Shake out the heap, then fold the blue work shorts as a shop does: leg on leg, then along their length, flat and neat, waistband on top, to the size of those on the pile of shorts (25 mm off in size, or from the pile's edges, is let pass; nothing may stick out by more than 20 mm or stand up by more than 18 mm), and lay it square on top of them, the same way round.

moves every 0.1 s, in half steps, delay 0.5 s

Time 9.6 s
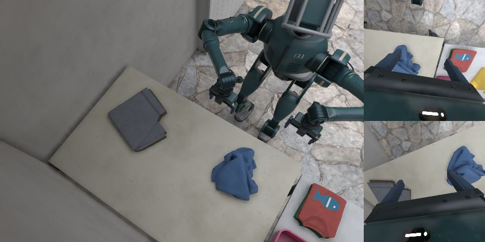C568 R534808395500600501576500435110e520765468 L616806358499600501577501436110e690764365

hold
L494508494
L486520486
L474538474
L466554464
L461564457
L457566455
L457564455e452514485
L459564455498500500500
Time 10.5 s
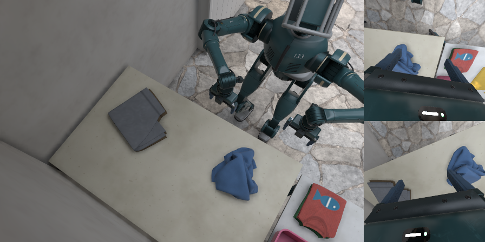C568 R534808395500600500576500435110e520765468 L612812354500600501577501436110e687765364

L459564455
L457564455
L457564455
L457564455
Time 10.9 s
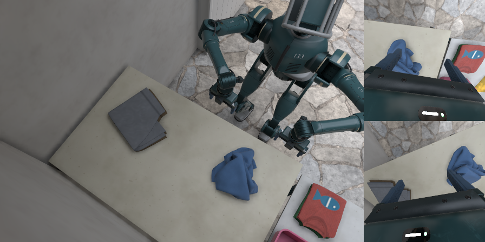C568 R534808395500600501576500435110e520765468 L604824346500600501577501436110e678769360

L463556460
L470542470
L482524482
hold
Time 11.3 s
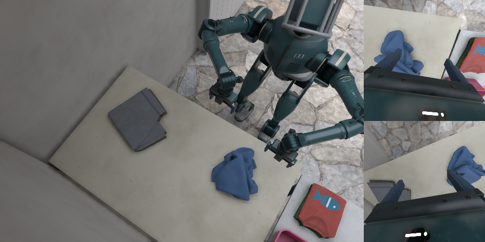C568 R534808395500600501576500435110e520765468 L595837336500600501577500436110e667774358

hold
hold
L500500500
L500500500500500500495
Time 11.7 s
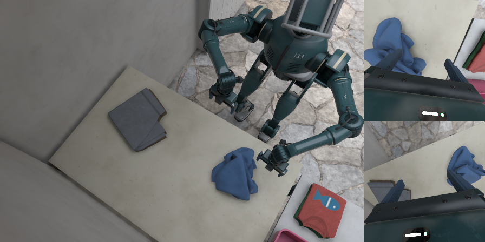C568 R534808395500600501576500435110e520765468 L589846330500600501577500436110e658780357

L498500502500494500500
L496502506500486500489
L492502510500476500500e492490504
L490504510500468500487
L490506510498466500500
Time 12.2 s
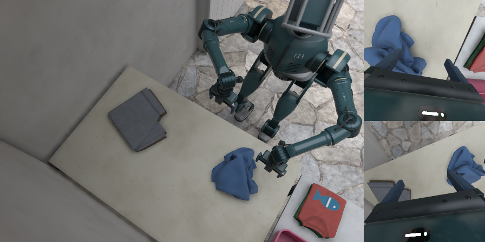C568 R534808395500600501576500435110e520765468 L589847329500600500577500436105e658780357

L492510510500466500487
L492510510500466500500
L490510510500466500487
L490512510500466500500
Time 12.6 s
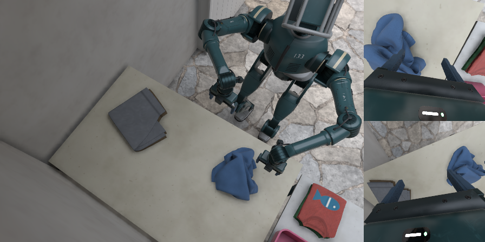C568 R534808395500600501576500435110e520765468 L588847331500600500584500446090e657778357

L490514510500466500489
L490514510500466500500
L492516510500466500495
L492520508498466500500
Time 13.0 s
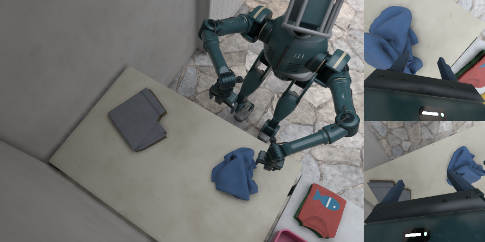C568 R534808395500600501576500435110e520765468 L586849333500600500596500472064e655778358

L492526508498466500495
L492530508500466500500e486504502
L492536510500466502495
L492538508500466502500
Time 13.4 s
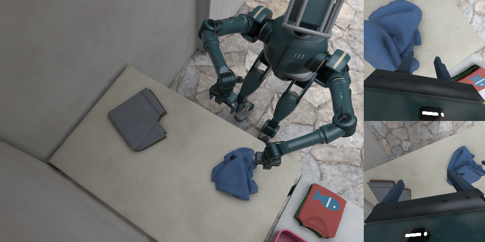C568 R534808395500600501576500435110e520765468 L584852335500600500600500493049e653779358

L492540508500468500500
L494534506500474500500
L496526504500482500500
L498512500
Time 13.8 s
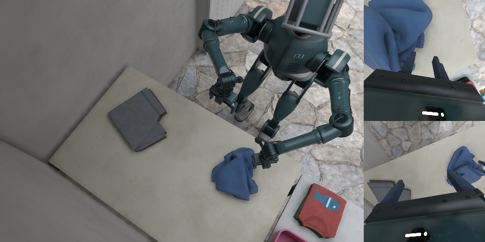C568 R534808395500600501576500435110e520765468 L582857336501600500598499518039e650780358

L498504500500498500497
hold
hold
hold
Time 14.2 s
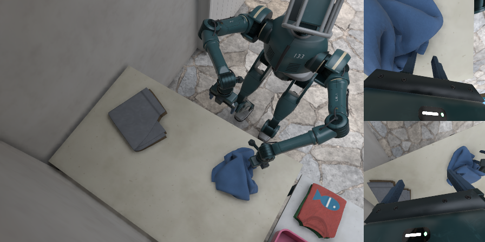C568 R534808395500600501576500435110e520765468 L581865338500600500592500539038e648784358

hold
hold
L500506500
L500510500
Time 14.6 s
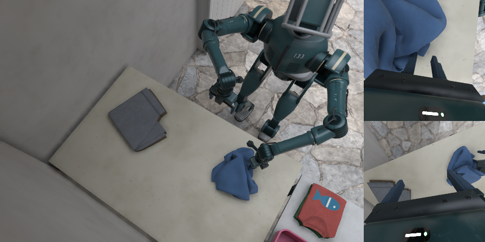C568 R534808395500600501576500435110e520765468 L580866338501600500591500541035e647784358

L500514500500498500500
L500512500
L500512502
L500510502
L500512500
L500512500
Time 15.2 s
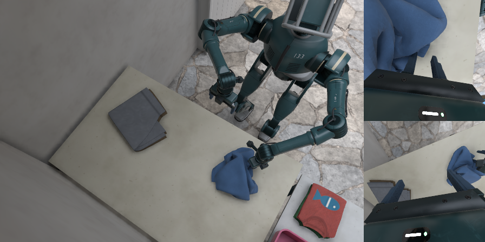C568 R534808395500600501576500435110e520765468 L580868338500600500591500541035e647785358

L500512500
L500512500
L500512500
L500512500500500502500
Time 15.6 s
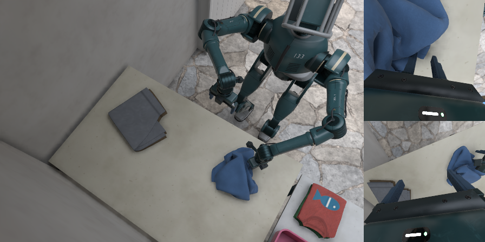C568 R534808395500600501576500435110e520765468 L580870338500600500591500542035e646786358

L500512500
L500514500
L500516502
L500500500
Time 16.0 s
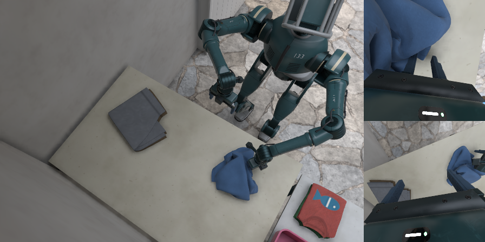C568 R534808395500600501576500435110e520765468 L580872338500600500591500542035e646787358

hold
hold
hold
hold
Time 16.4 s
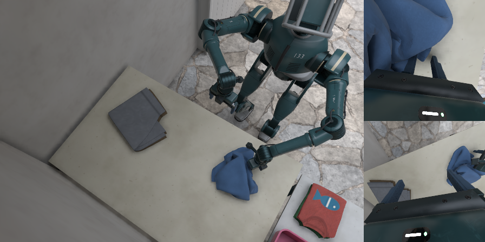C568 R534807396500600500576500435110e520765468 L580873338499600499591501542035e646788358

hold
hold
hold
hold
hold
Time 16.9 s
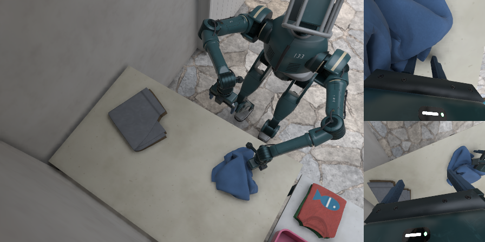C568 R534808395500600500576500435110e520765468 L580873338499600500591501542035e646788358

L502504502
hold
L502506500
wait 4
L502506502500500498494
hold
hold
L502506500
L502506500502500498492
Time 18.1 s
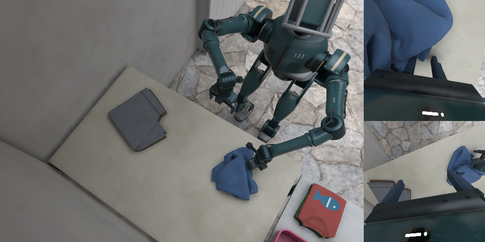C568 R534808395500600500576500435110e520765468 L580873338499600500591501542035e646788358

hold
hold
hold
L504508502500500498492
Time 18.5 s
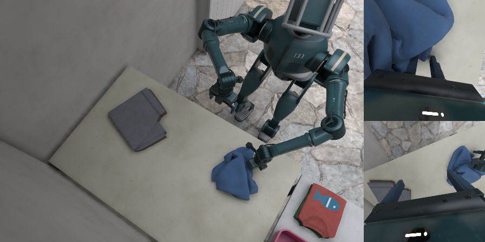C568 R534808395500600500576500435110e520765468 L580873338499600499591501542029e646788358

hold
hold
hold
L504506502502500498494
hold
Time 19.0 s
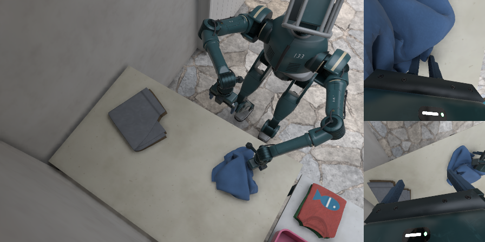C568 R534808395500600500576500435110e520765468 L580873338499600500591501542014e646788358

L502508500500500498500
hold
L504506502500500498495
hold
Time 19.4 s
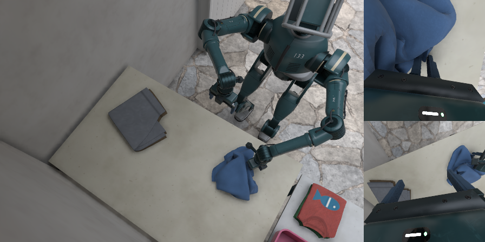C568 R534808395500600500576500435110e520765468 L580873338499600500591501542008e646788358

hold
hold
hold
L502508500
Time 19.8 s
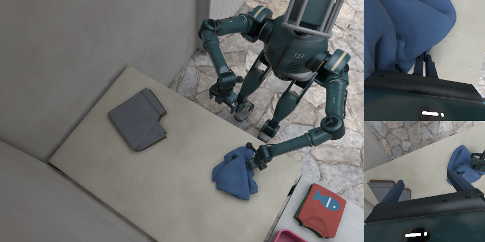C568 R534808395500600500576500435110e520765468 L580873338499600499591501542004e646788358

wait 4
L512492496500504498500
L520476490502508498500
L528452486502514498500
L528434484500518498500
L520426488496522498500
L506424492494524500500
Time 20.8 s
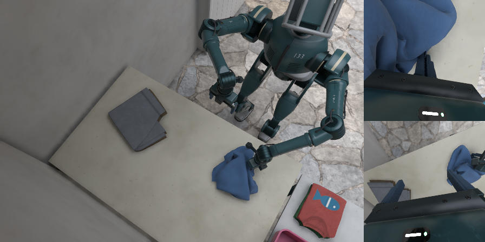C568 R534808395500600500576500435110e520765468 L580873338500600499591501541003e647788358

L498422496490524500500
L496420496488524500500
L496420496488524500500e512456512
L494420494488526500500e510454514
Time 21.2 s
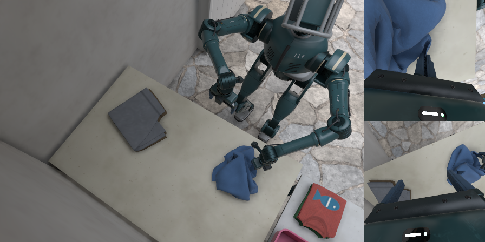C568 R534808395500600501576500435110e520765468 L586861335500600499596500529003e654782357

L494420496488526500500e510462512
L492418496488524500500e510466512
L492418494488524502500e510468512
L492418494488524502500
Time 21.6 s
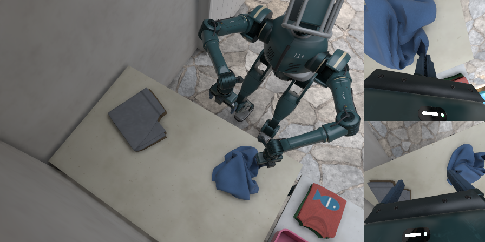C568 R534808395500600501576500435110e520765468 L585846334500600492599502514003e657773359

L492416494488524500500
L490414496486524500500
L490416496486526500500
L490418496488526500500
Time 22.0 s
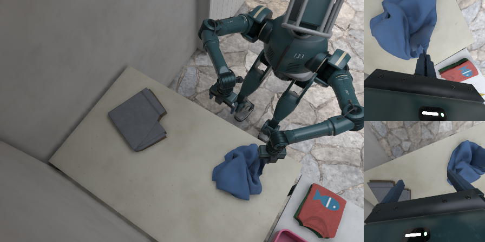C568 R534808395500600501576500435110e520765468 L584827333496598482600503493003e658766361

L490418494488524502500
L488418496486522504500e504470518
L486418496484520508500e510470518
L486416496482518514500
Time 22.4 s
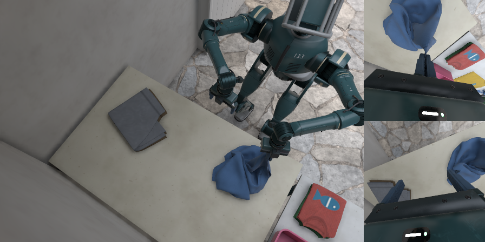C568 R534808395500600501576500435110e520765468 L582812332493597475597502478003e660760364

L484416496480516516500
L484416494480516518500
L482418496480516518500
L482416496480516518500
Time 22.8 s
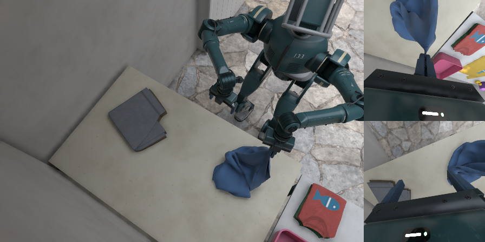C568 R534808395500600501576500435110e520765468 L580795331486594468592500461003e660754367

L480416498480516518500
L480416498480516516500
L480416500480516516500e504482514
L478414500480516518500e504482514
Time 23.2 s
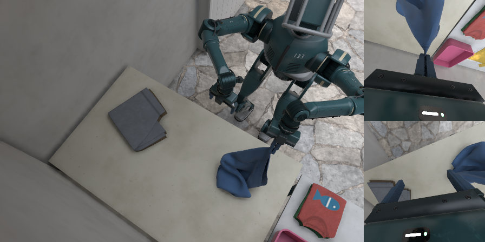C568 R534808395500600501576500435110e520765468 L577777330471586457586504450003e664750370

L478416500480516518500e500488512
L476414500480516518500e496490510
L476414500480516518500e494490508
L476414502480516518500e492490508
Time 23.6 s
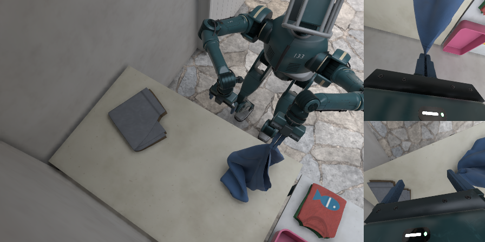C568 R534808395500600501576500435110e520765468 L572757330454573449578506438003e665747372

L476416502480516518500e488492508
L474414502480516518500e484494510
L474414502480518518500e480492510
L476420502480516518500
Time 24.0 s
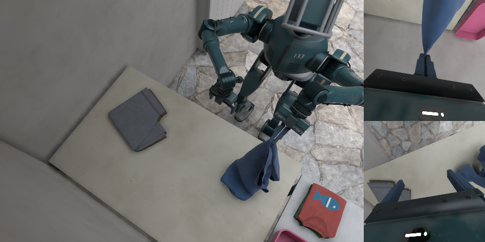C568 R534808395500600501576500435110e520765468 L567740330440559446570506429003e664745374

L480430502484512514500
L486450502488508510500
L492474502494506506500
hold
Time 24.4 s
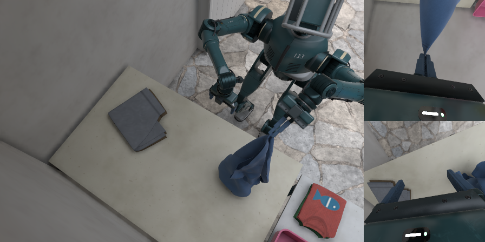C568 R534808395500600501576500435110e520765468 L563724330429545446562503421003e660743376

L500498500
hold
L500498500498500502500
hold
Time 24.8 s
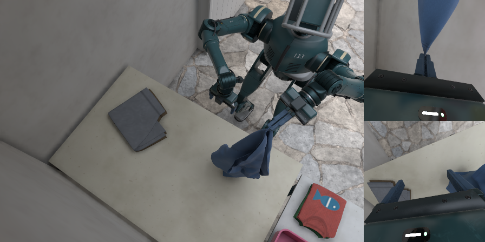C568 R534808395500600501576500435110e520765468 L559712330421533448555500416003e656742378

hold
hold
L500500502
hold
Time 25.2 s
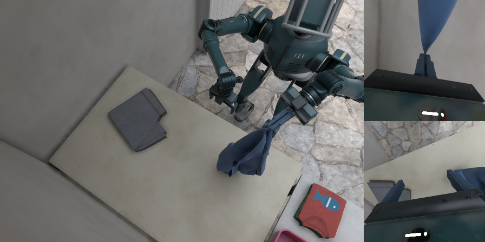C568 R534808395500600501576500435110e520765468 L559711330420533449554500416003e656742378

hold
hold
hold
hold
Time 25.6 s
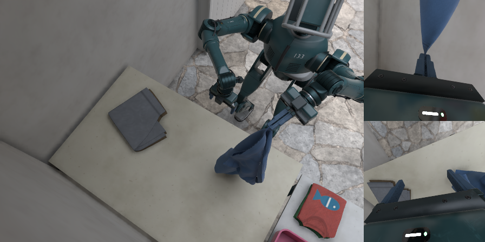C568 R534808395500600501576500435110e520765468 L559711330420532449554500416003e657742377

hold
hold
hold
hold
